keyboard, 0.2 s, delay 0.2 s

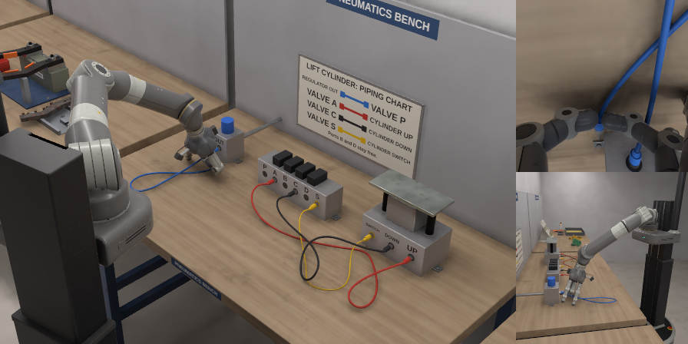R -155 1385 2161, 25 94 25, -59 -6 81, 4, tips 0 -17 160, 30 108 170, 0 10 158, -30 100 174. Base. Camera 1401, 0 54 84, 100 0 0

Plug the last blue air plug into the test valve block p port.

> d13 r28 s25 k2 q1 x4 thumb 0 1 -1 index 0 -1 0 middle 0 0 1 ring 0 -2 1
